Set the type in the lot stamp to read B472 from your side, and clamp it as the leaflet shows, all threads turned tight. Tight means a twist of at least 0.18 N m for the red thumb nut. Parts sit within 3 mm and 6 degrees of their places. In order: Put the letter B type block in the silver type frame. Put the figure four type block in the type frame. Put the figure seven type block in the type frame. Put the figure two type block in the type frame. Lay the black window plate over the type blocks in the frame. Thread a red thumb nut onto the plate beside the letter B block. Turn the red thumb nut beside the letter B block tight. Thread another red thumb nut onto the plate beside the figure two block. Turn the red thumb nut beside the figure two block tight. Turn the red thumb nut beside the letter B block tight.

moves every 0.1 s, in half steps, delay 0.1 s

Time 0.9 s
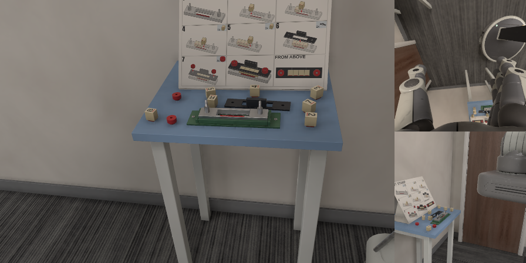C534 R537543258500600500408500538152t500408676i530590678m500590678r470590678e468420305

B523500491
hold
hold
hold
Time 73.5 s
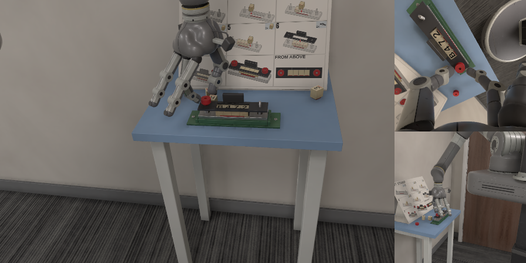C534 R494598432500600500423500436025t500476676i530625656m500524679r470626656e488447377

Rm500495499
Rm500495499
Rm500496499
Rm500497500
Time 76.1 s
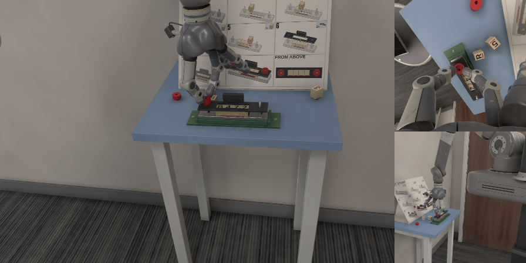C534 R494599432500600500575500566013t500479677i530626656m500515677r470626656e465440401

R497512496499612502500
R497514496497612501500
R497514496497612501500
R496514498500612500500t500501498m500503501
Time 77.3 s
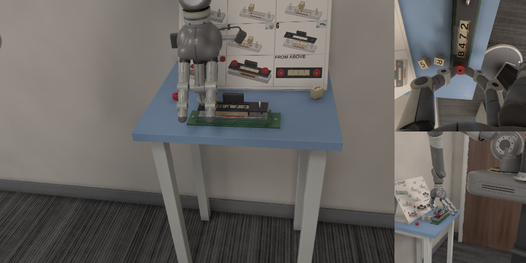C534 R494600432500600500484500401018t500479674i530626656m500521679r470626656e440449422

hold
R500506500500504500500
hold
hold
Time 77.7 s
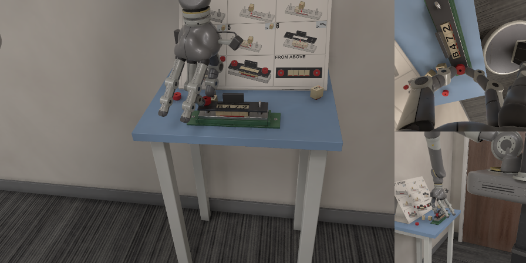C534 R494600432500600500445500416019t500480674i530626656m500522679r470626656e436451425

R498494499
R498484499500492500500
R500486500500452500500t500500502m500494498e521474481
R501494498500408500500t500499502m500495499
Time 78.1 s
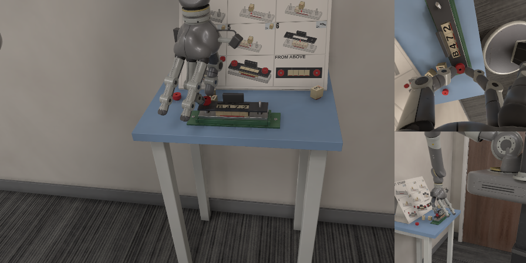C534 R494598432500600500447500415017t500480674i530626656m500520679r470626656e436450424

R503500499500388500500m500497499
R502500501500386500500
R499498502500386500500
R500500500500386500500
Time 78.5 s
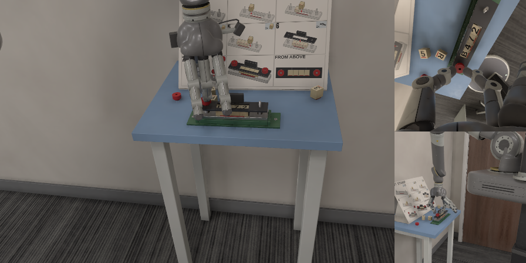C534 R494598431500600500512500401014t500479676i530626656m500516678r470626656e445444417

R501500498500388500500
R500500500499388502500
R500500500499388502500
R500500500500388500500
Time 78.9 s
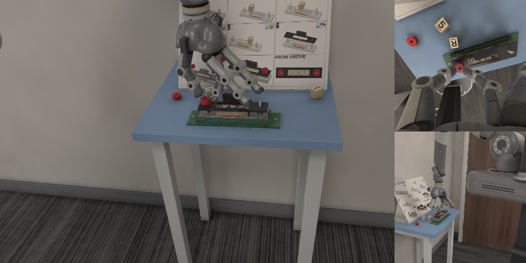C534 R494598431500600500584500446014t500479676i530626656m500516678r470626656e454441411

R500500500500386500500
R500500500500386500500
R500500500499388502500
R500500500499388502500
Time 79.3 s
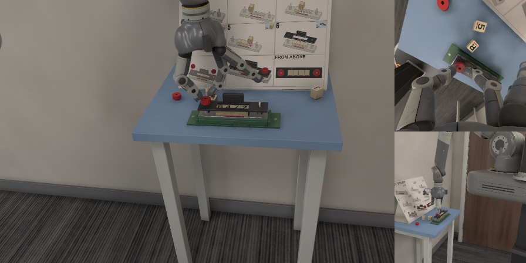C534 R494598432501600500595500531014t500479676i530626656m500516678r470626656e462439404

R500500500500388500500
R498500499500388500500
R498500499500388500500
R501500498499388502500
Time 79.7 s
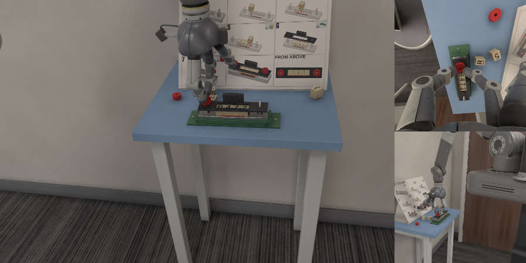C534 R494598432500600500537500593014t500479676i530626656m500516678r470626656e468439398

R501500498499388502500
R502500501500388500500
R500500500500388500500
R500500500500388500500
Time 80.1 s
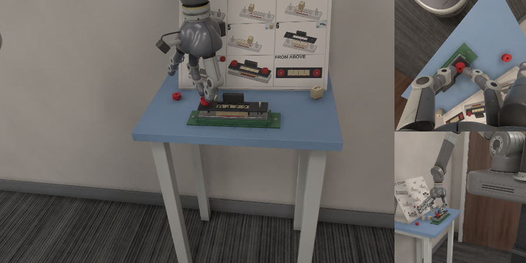C534 R494598432500600500443500582014t500479676i530626656m500516678r470626656e475440391

R500500500500386500500
R500502500500388500500
R500502500500390500500
R500504500500396500500
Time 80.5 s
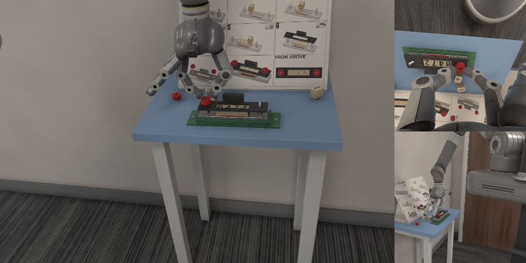C534 R494598432500600500400500509014t500479676i530626656m500516678r470626656e481443384

R500504500500434500500
R500502500500478500500
hold
hold
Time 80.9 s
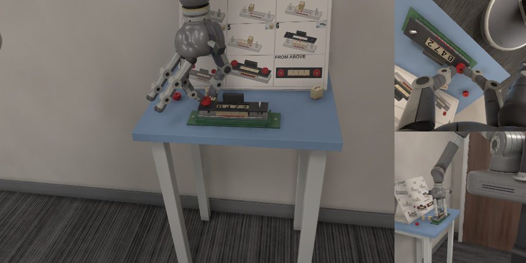C534 R494598432500600500409500459014t500479676i530626656m500516678r470626656e484445381

R500510500
R498520499500508500500
R500518500500546500500
R502516501500586500500m500499501
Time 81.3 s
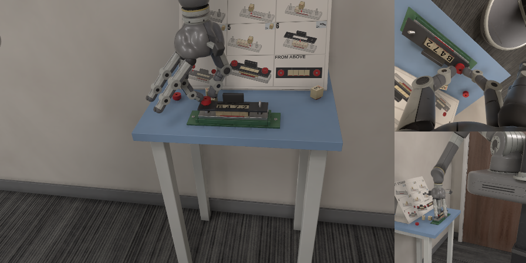C534 R494599432500600500408500460013t500479676i530626656m500515676r470626656e484446381

R502516501500606500500t500501500m500498501
R503516499500614500500t500502499m500497500
R504516500500614500500m500497501
R503516499500614500500t500503499
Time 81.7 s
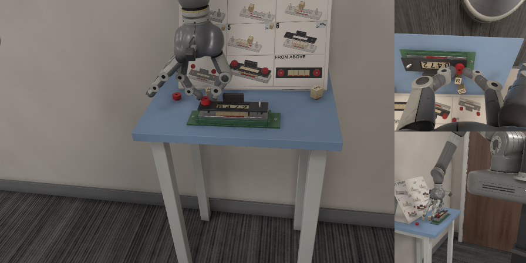C534 R493599432500600500403500523012t500479676i530626656m500514675r470626656e480444386

R504514497498614499500
R504516497498614499500
R504516497498614499500
R502516496498614499500
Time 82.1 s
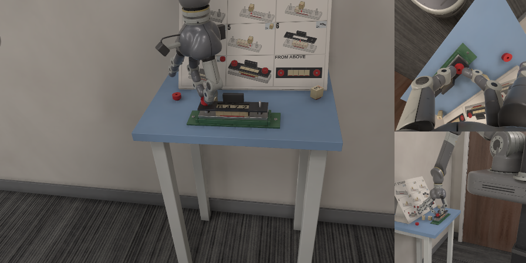C534 R494599432500600501464499593012t500479676i530626656m500514675r470626656e474442393

R502516496498614499500
R501516494499614502500
R501516494499614502500
R498516495497614501500
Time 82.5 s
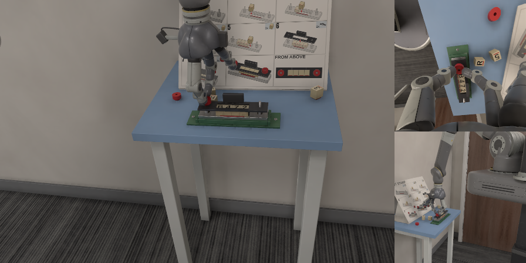C534 R494599432500600501538499592012t500479676i530626656m500514675r470626656e468441399

R498516495497614501500
R497516496497614501500
R496516496499614502500
R496516496500614500500
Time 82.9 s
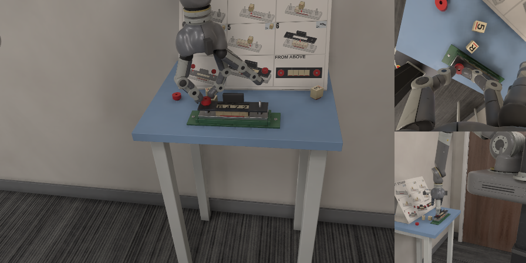C534 R495599432500600500598500520012t500479676i530626656m500513675r470626656e461441406

R495516497499614502500
R496516498499614502500e470520532
R496516500499614502500e468522533
R496516500499614502500e462524535
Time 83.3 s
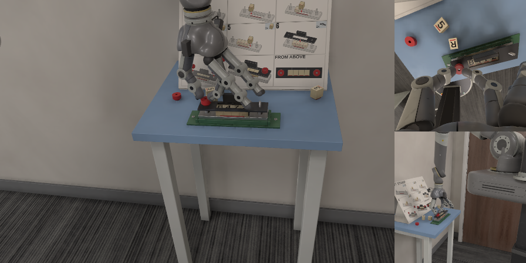C534 R495599431500600501579500438012t500479676i530626656m500514675r470626656e454442412

R495516502499614502500e460528536
R496516503500614500500e457530537
R496516503500614500500e457534537
R498516504500614500500e459536533
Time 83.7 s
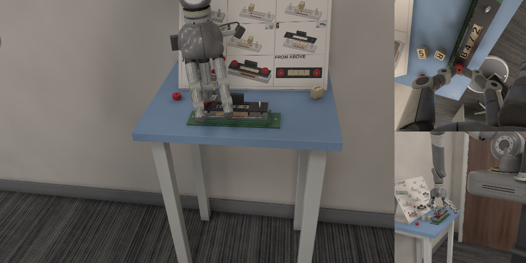C534 R494599431500600500504500400012t500479676i530626656m500514675r470626656e444446419

R498516504500612500500t500501500m500500501
R498516504500608500500
R500516504500570500500t500501501m500498501
R501516503500526500500m500497501
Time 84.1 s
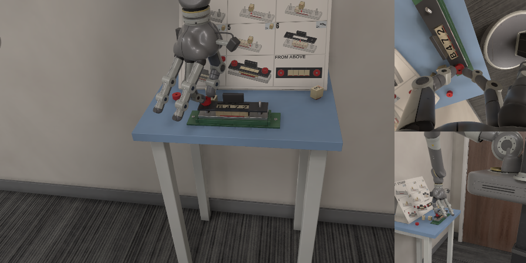C534 R494599431500600500435500424012t500479676i530626656m500514675r470626656e434452426

hold
hold
R501502503
R501492503501492498500
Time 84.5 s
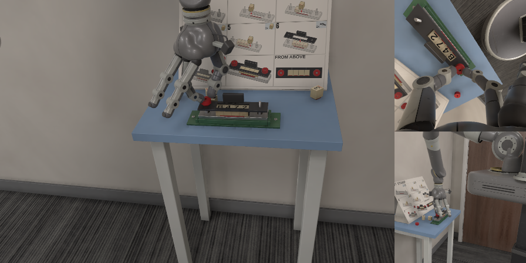C534 R494599431500600500420499440012t500479676i530626656m500515675r470626656e433454427

R500492500501452498500t500500499m500501501
R501494498500410500500m500503502
R503498499500390500500m500504502
R502500501502386501500m500502501
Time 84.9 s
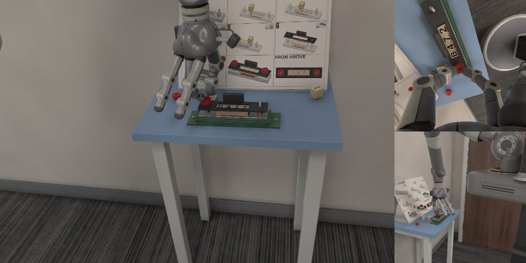C534 R494598431500600500446500416012t500480676i530626656m500515677r470626656e436449424

R500500500500386500500
R500498500500388500500
R499498502499388502500
R500500500499388502500
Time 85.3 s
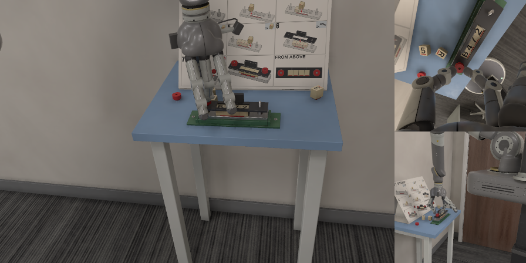C534 R494598432500600500531500405014t500479676i530626656m500517679r470626656e446444417

R500500500500388500500
R500500500502388501500
R500500500500388500500
R501500498500388500500
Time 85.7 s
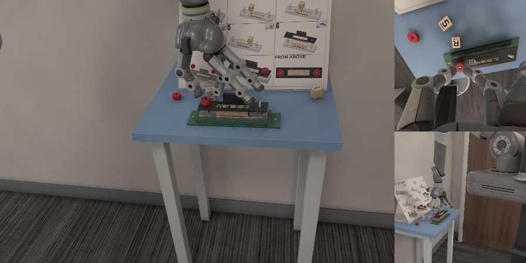C534 R494598432500600500593500463014t500479676i530626656m500517679r470626656e455441410

R498500499499388502500
R500500500499388502500
R500502500500390500500
R500502500500390500500
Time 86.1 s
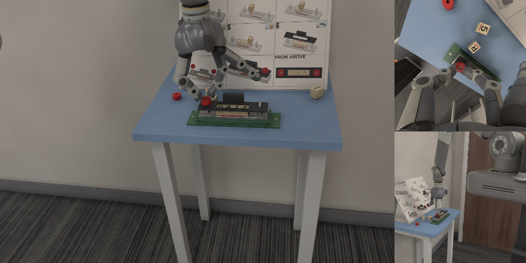C534 R494598432500600500588500548014t500479676i530626656m500517679r470626656e462439404

R500500500499388502500
R501500498499388502500
R501500498500388500500
R498500499500388500500
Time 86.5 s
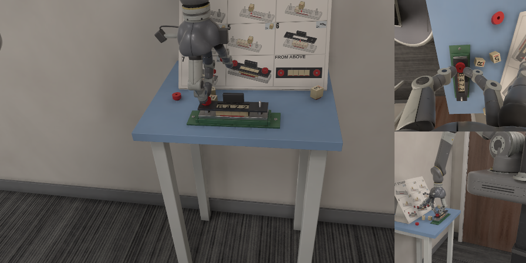C534 R494598432500600500520500598014t500479676i530626656m500517679r470626656e469440397

R498500499500388500500
R500500500500390500500
R500500500500388500500
R500500500500388500500
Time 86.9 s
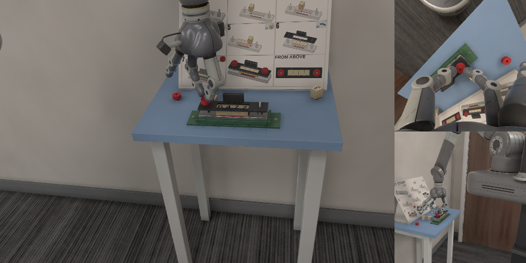C534 R494598432500600500438500579014t500479676i530626656m500517679r470626656e475441391

R500500500500388500500
R500502500499388502500
R500504500499390502500
R502504501500398500500
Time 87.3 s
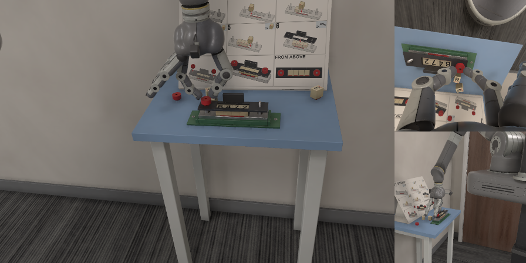C534 R494598432500600500401500514014t500479676i530626656m500517679r470626656e482443384

R500502500500436500500
R500500500500478500500
hold
hold
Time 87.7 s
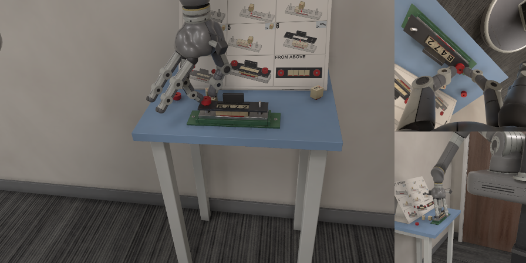C534 R494598432500600500411500455014t500479676i530626656m500517679r470626656e485446380

R500510500
R499520502500508500500
R499516502500546500500
R499514502500586500500
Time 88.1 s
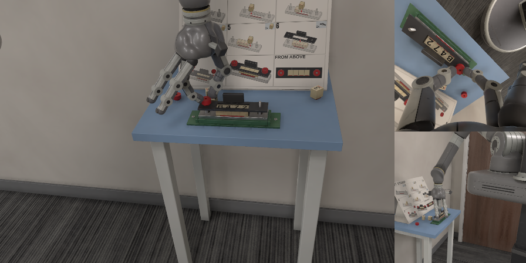C534 R494599432500600500411500455014t500479676i530626656m500517678r470626656e485446381

R500512500500606500500t500500501m500499500
R500510500500612500500
R500510500500614500500t500500502
R500510500500614500500
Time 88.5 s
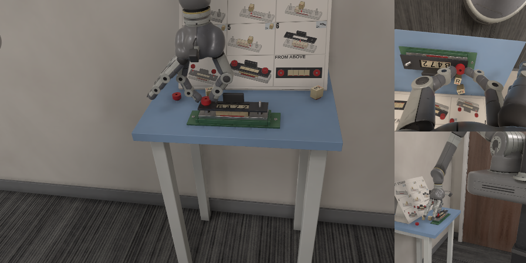C534 R494600432500600500404500529018t500479676i530626656m500520678r470626656e481444386

R500508500500614500500t500502501
R501506498500614500500
R501506498500614500500
R500506500500612500500
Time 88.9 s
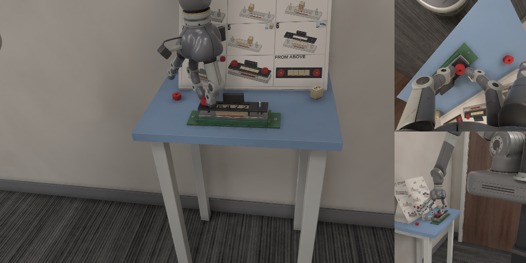C534 R494601432500600500450500587021t500476678i530626656m500520678r470626656e474443393

R500506500500612500500
R500506500500614500500
R498506499500614500500t500503497m500497499
R500504500500612500500t500502497
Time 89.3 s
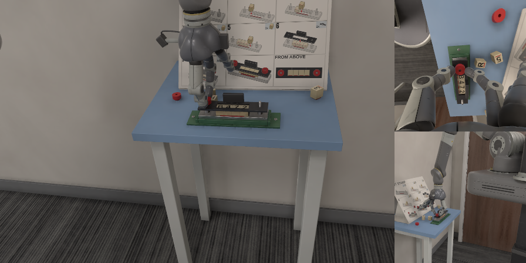C534 R494601432500600500543500590021t500476678i530626656m500521678r470626656e468442400

R500504500500612500500m500498499
R498504499500614500500t500505497
R498504499500614500500t500509497m500499500e474506525
R500502500500612500500t500511496
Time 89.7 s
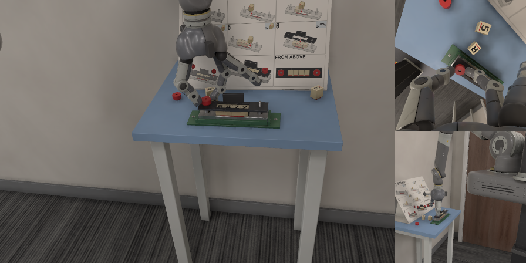C534 R494601432500600500597500526022t500476676i530626656m500521678r470626656e462442406

R502504496500612500500t500503500
R501504498500612500500t500503501
R501502498500612500500t500504501m500498499
R503502499500612500500t500504501
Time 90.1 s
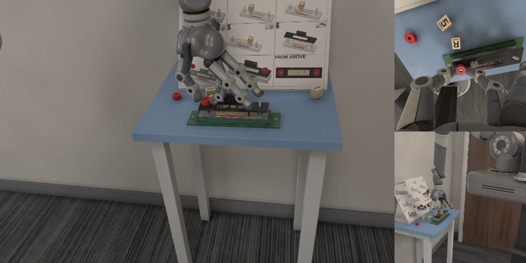C534 R494601432500600500582500443022t500478676i530626656m500523679r470626656e455444412

R501502498500612500500t500505500
R501502498498612499500t500506499m500499500
R501502498498612499500t500507498
R501502498500612500500
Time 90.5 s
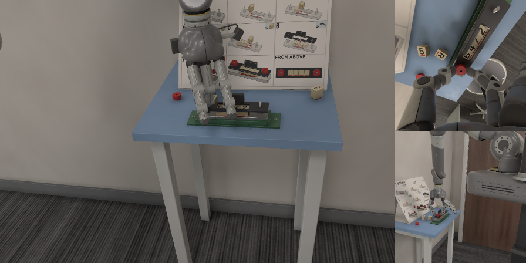C534 R494601432500600500510500401022t500479677i530626656m500524679r470626656e445447419

R499502497500612500500
R500504496498606499500
R497502496498570499500
R496502498
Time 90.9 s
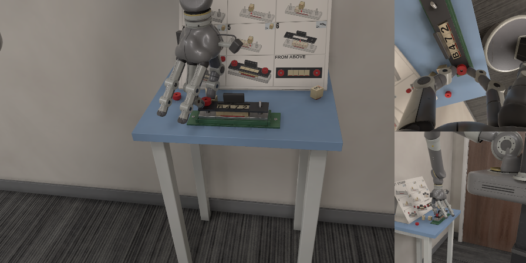C534 R494601432500600500433500426022t500480677i530626656m500525679r470626656e435453426

hold
hold
R497490496500500500500
R496478494500492500500e503476490
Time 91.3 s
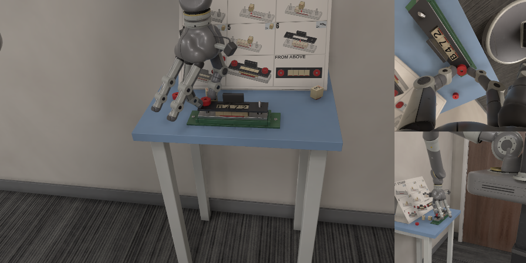C534 R494601432500600500425500434022t500480677i530626656m500525679r470626656e433454427

R496482494500452500500e521468481
R499494497499410502500t500496499
R502500501499392502500t500495500
R502500501500388500500
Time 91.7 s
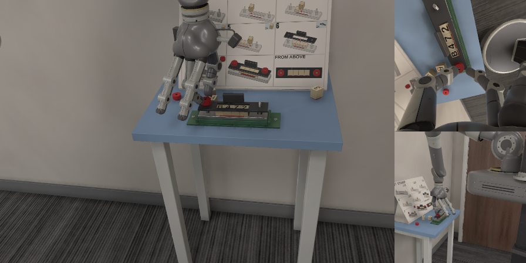C534 R494598431500600500452500412016t500484676i530626656m500523679r470626656e437449423

R500498500500388500500
R498500499500390500500
R500500500500390500500
R500500500499390502500
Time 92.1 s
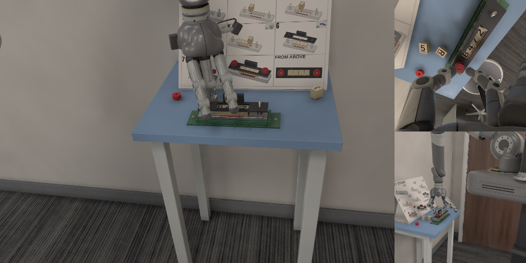C534 R494598431500600500526500403020t500479676i530626656m500523679r470626656e447443417

R500498500499390502500
R500500500502390501500
R500500500502390501500
R500498500500390500500
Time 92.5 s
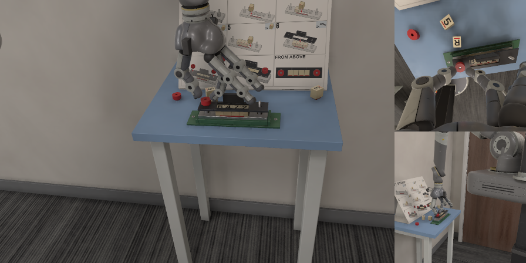C534 R494598431500600500594500466020t500479676i530626656m500523679r470626656e455441410

R500500500500390500500
R500500500499390502500
R501500498499390502500
R500500500500390500500
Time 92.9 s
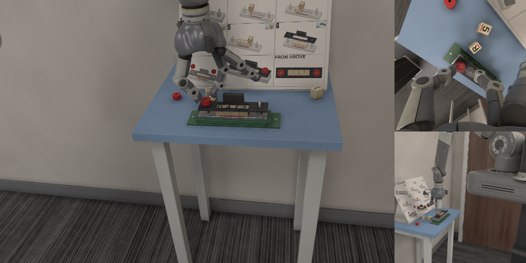C534 R494598432500600500587500550020t500479676i530626656m500523679r470626656e463440403

R500500500500392500500
R500500500500392500500
R500500500500390500500
R498500499500390500500
